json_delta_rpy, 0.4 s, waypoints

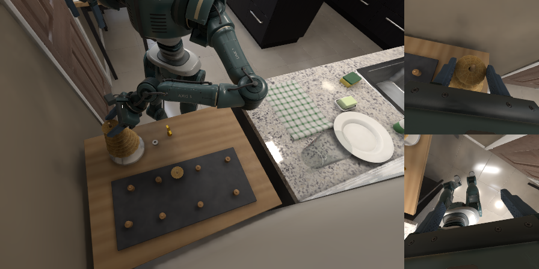R 234 -169 364, 0 0 -100, 0 -100 0, 110. L 495 90 206, 56 -52 -64, -68 -73 0, 59. Base. Camera 647 490 758, -45 -17 -88, -47 88 7

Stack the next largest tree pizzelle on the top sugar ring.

{"right": {"position": {"x": 0.3, "y": 0.0, "z": -0.3}}, "left": {"position": {"x": 0.0, "y": 0.0, "z": -12.0}, "rotation": {"roll": 0.3, "pitch": -0.4, "yaw": 0.0}, "grip": 0.66}, "base": {"forward": -0.1, "left": -0.1, "turn_left": 0.0}}
